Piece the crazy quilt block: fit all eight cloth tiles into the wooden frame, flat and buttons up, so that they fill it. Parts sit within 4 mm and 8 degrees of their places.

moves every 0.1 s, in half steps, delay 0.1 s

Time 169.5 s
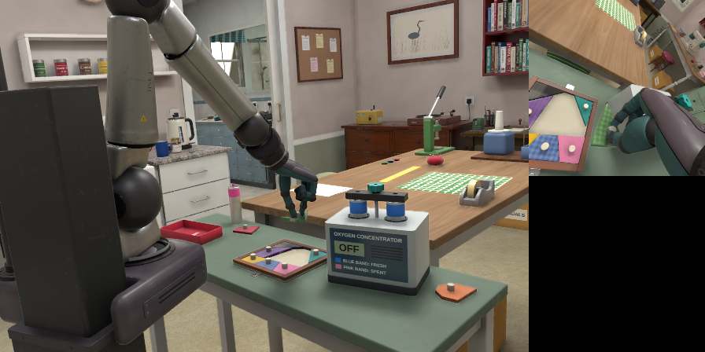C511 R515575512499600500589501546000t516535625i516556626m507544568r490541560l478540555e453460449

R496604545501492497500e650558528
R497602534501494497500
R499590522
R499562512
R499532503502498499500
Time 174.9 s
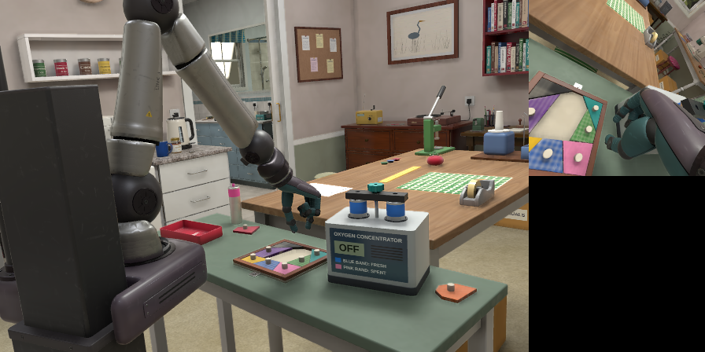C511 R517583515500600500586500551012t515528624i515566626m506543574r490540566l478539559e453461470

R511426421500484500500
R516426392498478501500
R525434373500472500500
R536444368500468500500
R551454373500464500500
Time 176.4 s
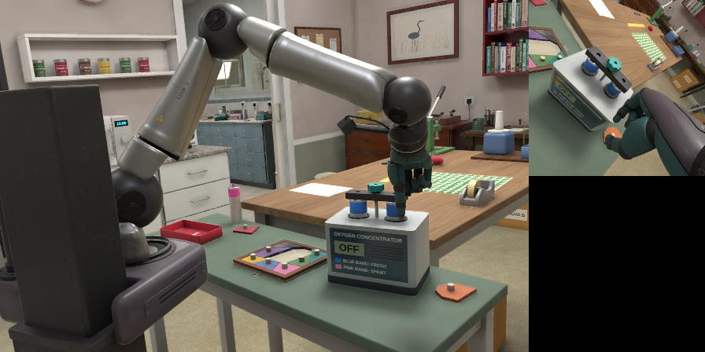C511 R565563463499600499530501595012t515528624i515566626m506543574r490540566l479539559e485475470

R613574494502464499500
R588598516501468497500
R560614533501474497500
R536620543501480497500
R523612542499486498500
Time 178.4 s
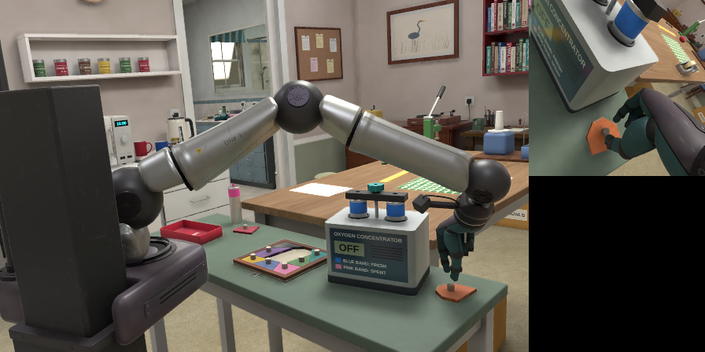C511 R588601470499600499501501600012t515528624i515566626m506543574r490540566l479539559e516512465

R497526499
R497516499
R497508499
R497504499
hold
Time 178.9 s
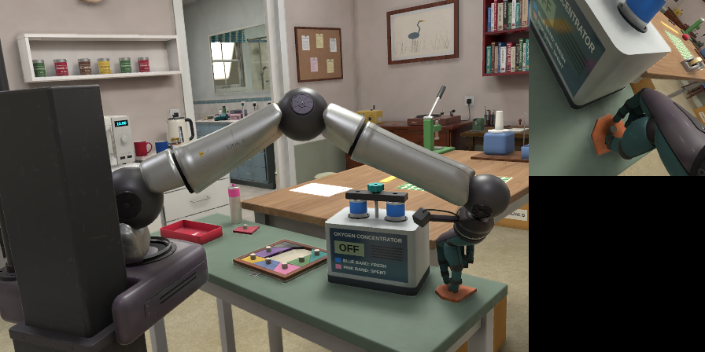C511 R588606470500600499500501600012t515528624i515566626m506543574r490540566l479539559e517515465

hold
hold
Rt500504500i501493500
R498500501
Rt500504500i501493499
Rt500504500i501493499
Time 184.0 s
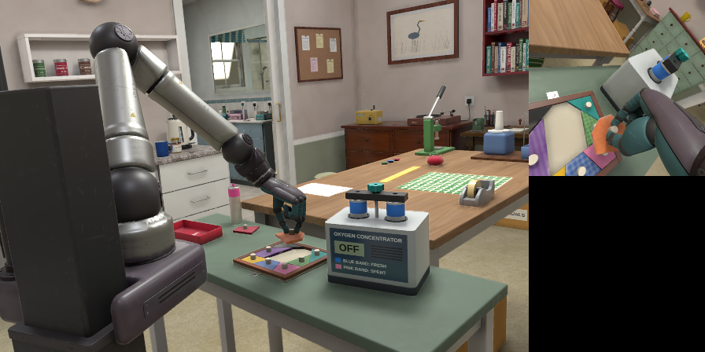C511 R512588523500600500598500482002t515533624i516557625m507544567r490541560l479540554e424474502

R518558590501510502500
R511558561
R507544530502504499500
Rt500505499i501495499
hold
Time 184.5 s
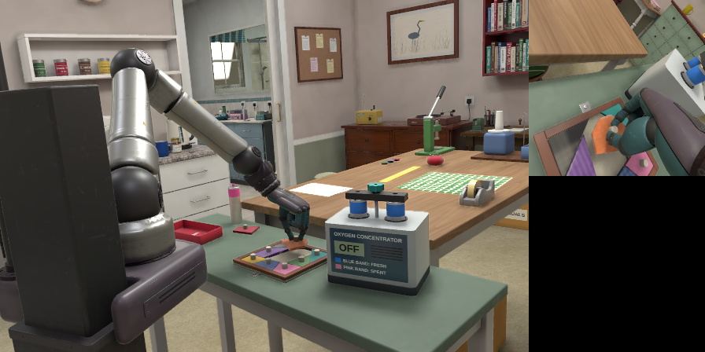C511 R515599538500600500597500476002t515533624i516557626m507544567r490542559l479540554e428486517

Rm500500501r500500501l500500501
R501500497
hold
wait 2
R503500497
hold
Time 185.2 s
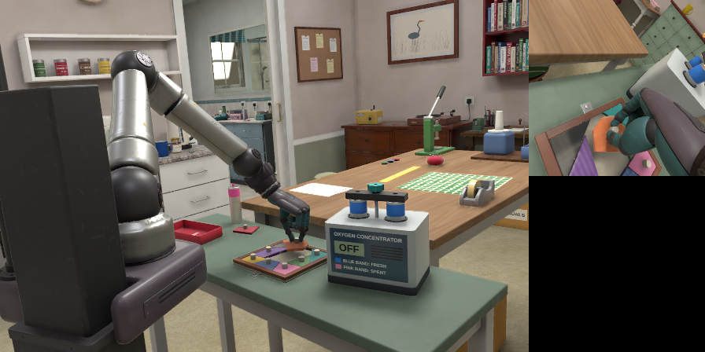C511 R515599539500600500597500476001t515534624i516556626m507544568r490542560l478540555e428487518

hold
hold
R503510503500482500500
R505520507500466500500
R505524507500458500500
R503520501500460500500
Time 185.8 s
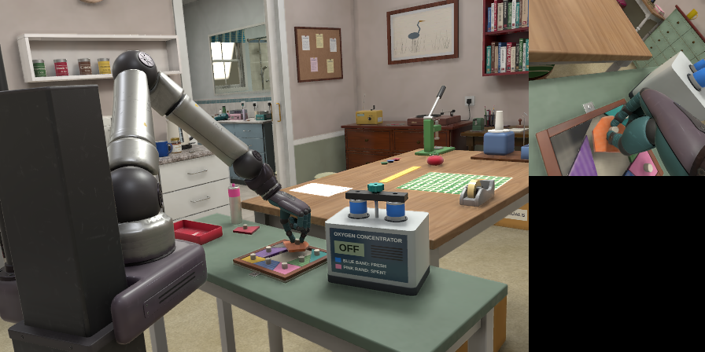C511 R515601539500600500599500484001t515534624i516556626m507544568r490542560l478540555e429487518

R502516499500472500500
R501512497
R503508501
R505504502
R507500501501498502500
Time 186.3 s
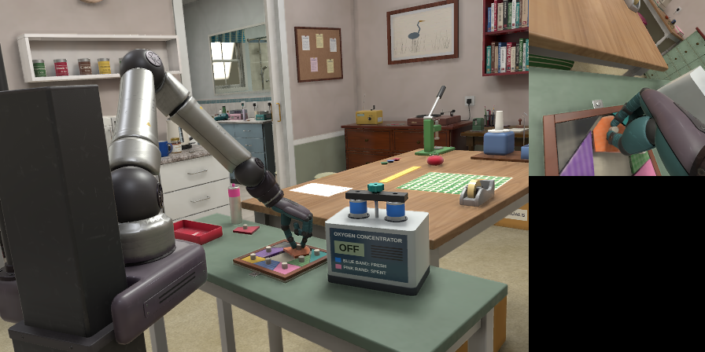C511 R516604540500600500600500502001t515534624i516556626m507544568r490542560l478540555e433487518

R507498501
R504500500
R502504499
hold
hold
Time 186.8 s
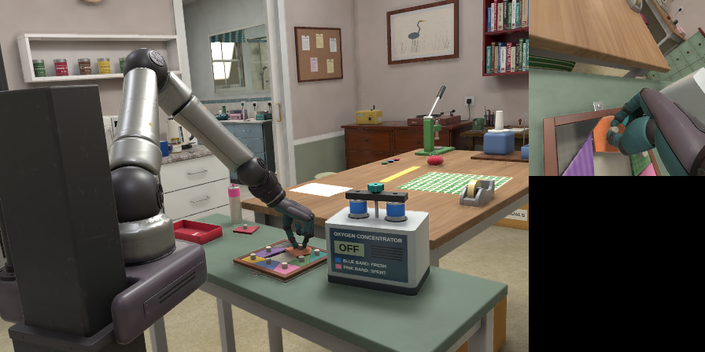C511 R517605540499600500600501503001t515534624i516556626m507544568r490542560l478540555e434487518

hold
hold
Rt500502499i500498499
Rt499500500i500499500
Rt500498500i500502500
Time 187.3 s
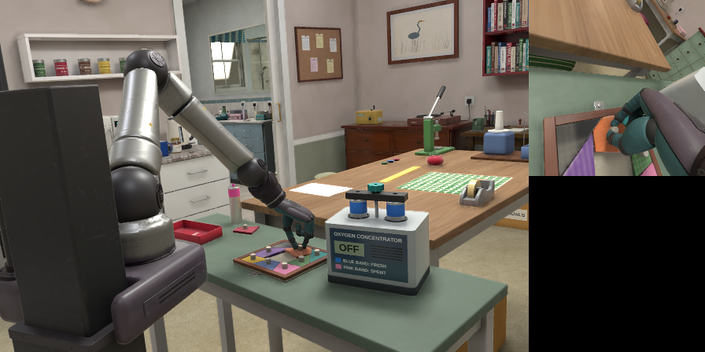C511 R517605540499600500600501503001t515534624i516556626m507544568r490542560l478540555e435487518

Rt500496500i500504500
Rt500492500i499510499m500500502r500499501l500500501
R499498498t500495500r500499503l500499502
R499494498t500498500i499505500m500500502r500498503l501499503
R499488498m500500502r500499503l501499503
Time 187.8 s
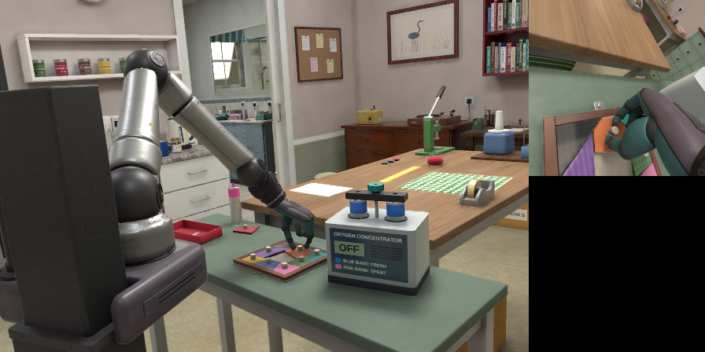C511 R517605540499600500600501503012t515527624i516565625m507544569r490541562l478540556e435487518

R499470503m499500502r500500502
R492454512m499500502r500500502
R476450539m500500502l500500501
R455458568500498500500m500500502r500500501
R438474593m500500502
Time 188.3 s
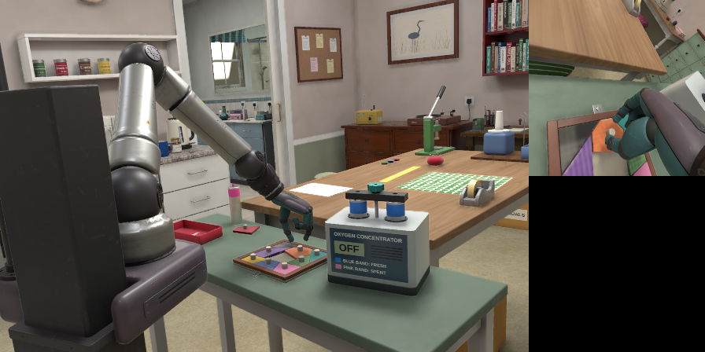C511 R515599543499600500600501503012t515528624i515566625m506544572r490540566l479539559e432483515

R429488607500496500500
R425496614500496500500
R425500614502496499500
R425500614502496499500e467534523
R425500614500496500500
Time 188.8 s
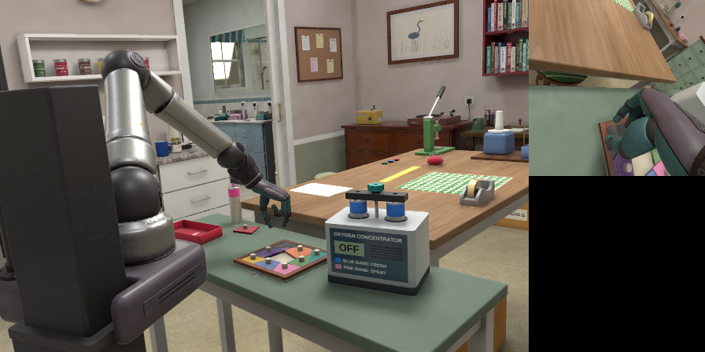C511 R503596562499600500600501505012t515528624i515566625m506543574r490540566l478539560e422487517

R426500615500496500500
R425500614500496500500
R428502610
R433504601501496502500
R447510582
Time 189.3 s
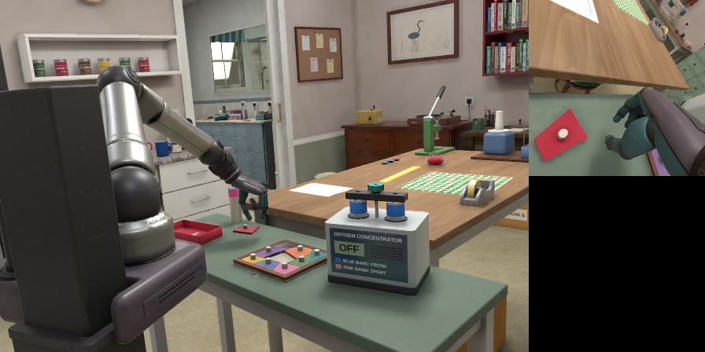C511 R486596589500600500600500508012t515528624i515566625m506543574r490540566l478539560e416496522

R461514561
R476512535
hold
hold
hold
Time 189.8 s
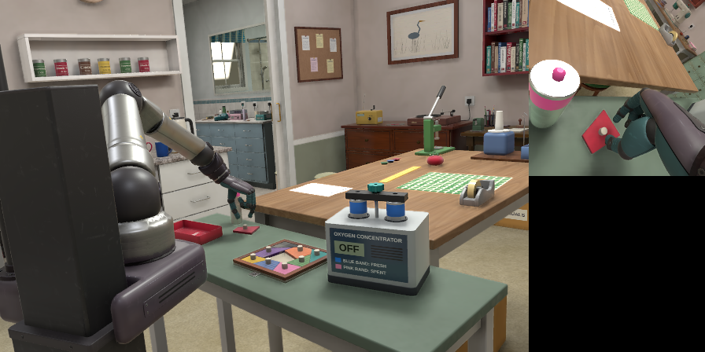C511 R477599601499600500600501509012t515528624i515566625m506543574r490540566l478539560e415503527

hold
R503514497
R504530498
R504540498
R502536499
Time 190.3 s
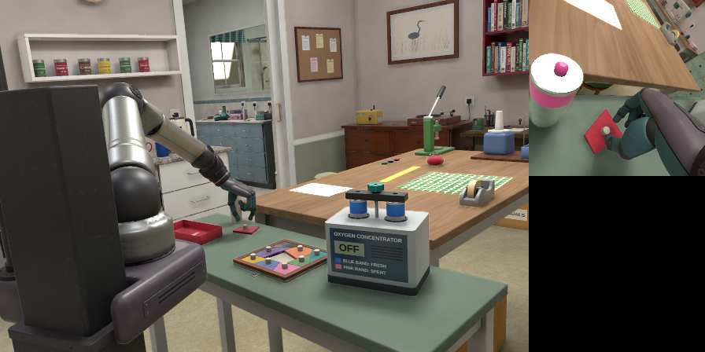C511 R477602601499600500600501509012t515528624i515566625m506543574r490540566l478539560e415504527

R501526497
R501516497
R501508497
hold
hold
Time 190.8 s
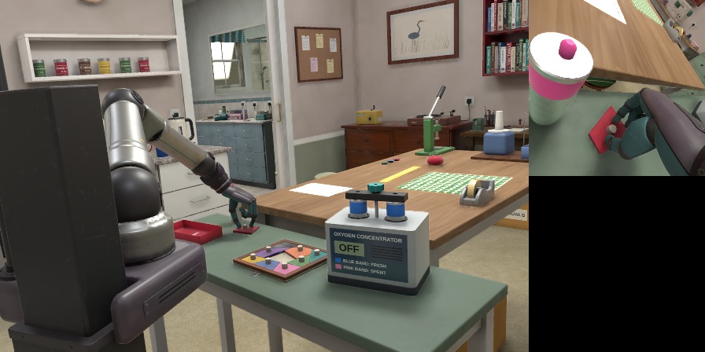C511 R478606601499600500600501509012t515528624i515566625m506543574r490540566l478539560e415507529

hold
R499500498t500504500i500495500
hold
Rt500504500i500494500
R501500497t500504500i501494500
Ri501494500
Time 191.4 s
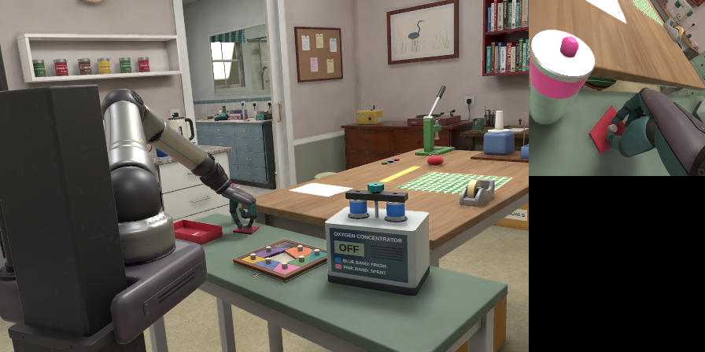C511 R477607601499600500600501509005t515532624i515560626m506543574r490540566l478539560e415508529

Rt500501500i500497500
R501496497t500503499i500495498m500500499r500500499
R501488497500498500500t501505498i501494497m500500497r500500497l501500497
R502468495500496500500t500507498i501493498
R505446491502492499500i501494499m500500497r500500497
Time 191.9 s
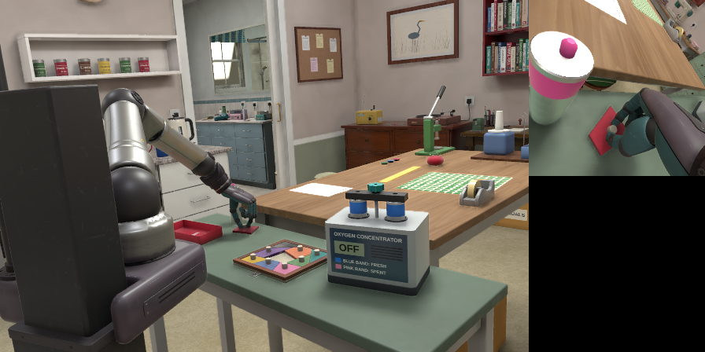C511 R478606601499600500600501510003t515532624i516557625m506544572r490540564l479539558e415507529

R514438481502480499500m500500497r500500497l500500498
R521444473500466500500t501506499m500500497l500501498
R529458466500456500500
R531472462500452500500i501494498m500500497r500501498l500501498
R531484460500450500500
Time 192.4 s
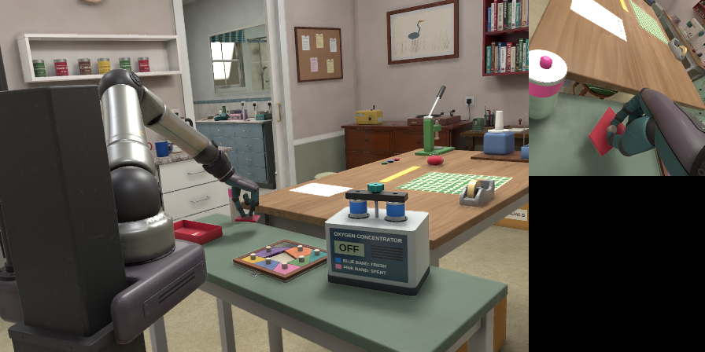C511 R481596597500600500596500529003t515533624i516557626m506544568r490540561l479540555e418496523

R531490460500450500500
R528496459500448500500
R528498459501448502500
R527498458501448502500
R526498456501450502500
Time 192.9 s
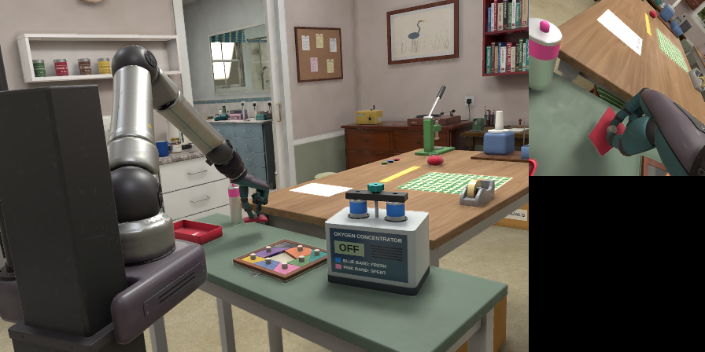C511 R487594590500600499581501559003t515533624i516557626m506544566r490541559l478540553e429485516

R523496453502450499500
R520496450502450499500
R517496449502450499500
R516496447501450502500
R514496446501448502500
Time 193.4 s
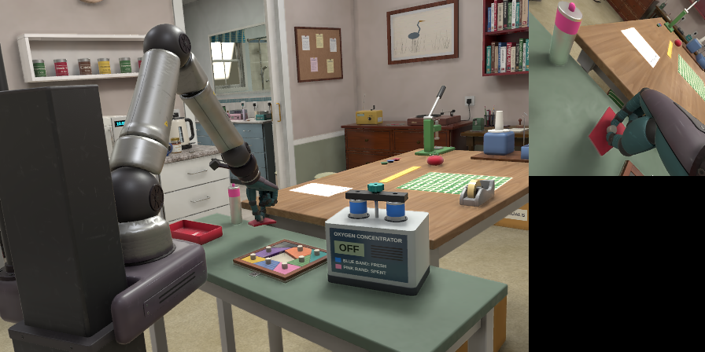C511 R492595579500600499552500586003t515533624i516557626m506544566r490541559l478540553e451476505

R513496444501448502500
R510494443501448502500
R509494441501450502500
R508494440501450502500
R509494441503450501500
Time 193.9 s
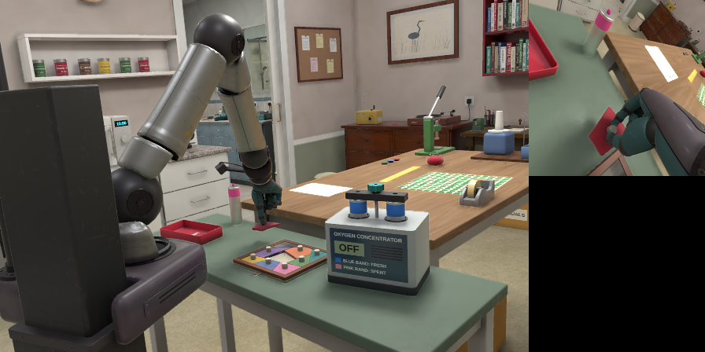C511 R494594568500600499517501599003t515533624i516557626m506544566r490541559l478540553e481477484

R509494441503448501500t502506498r500501500
R510494443501448502500
R510494443501450502500
R511496445501450502500e580602393
R511498445503450501500e566602406
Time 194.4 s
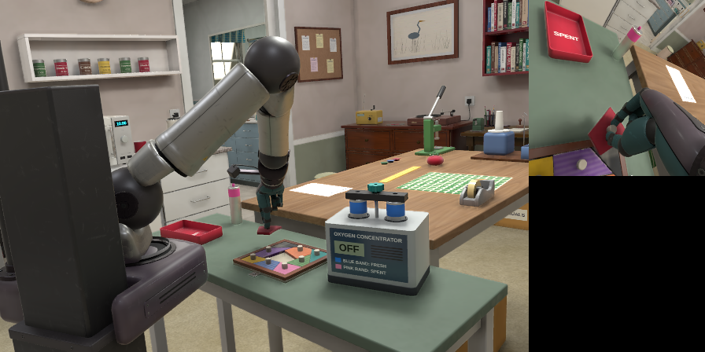C511 R496594556500600499480501598003t516533624i516557626m506544566r490541559l478540553e505492458

R512498447500448500500e552598420
R514500446500448500500e539588435
R514500448500448500500e530578448
R514500448500450500500e523570457
R515500450500450500500e518562470
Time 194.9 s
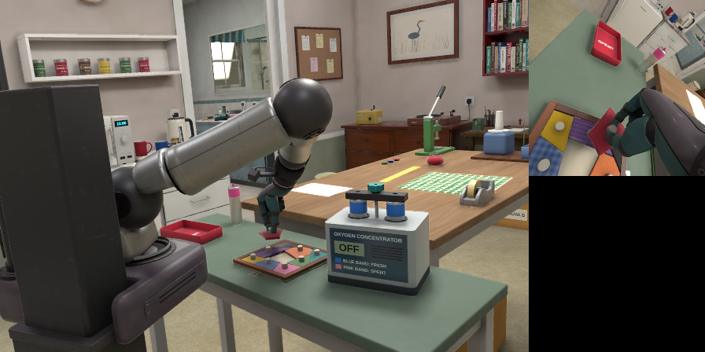C511 R499594545500600500446500584003t516533624i516557626m506544566r490542559l478540553e516511442

R513502451500450500500
R514506452500448500500
R514510452500450500500
R514514457498454501500
R512522462498462501500
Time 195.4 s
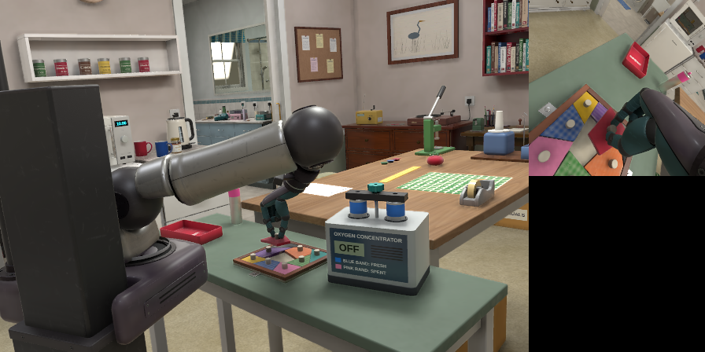C511 R502595535500600500420500559003t516533624i516557626m506544566r490542559l478540553e519522436

R508528473498470501500
R504522483500482500500
R500512491
hold
hold
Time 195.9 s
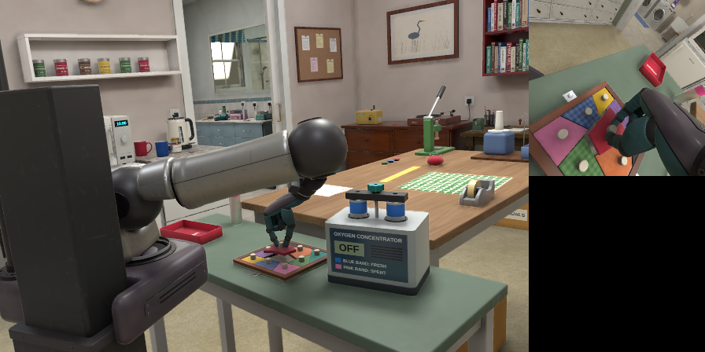C511 R504599531500600500411500545003t516533624i516557626m506544566r490542559l478540553e520527437

hold
hold
hold
R496498500
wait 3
R496510502500496500500
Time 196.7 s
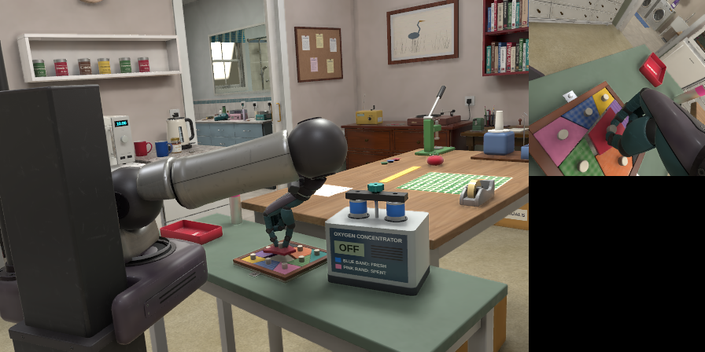C511 R504599531500600500411500545003t516533624i516557626m506544566r490542559l478540553e520527437

R495520504500494500500
R495526504500494500500
R498522501
R499516498
R499512498
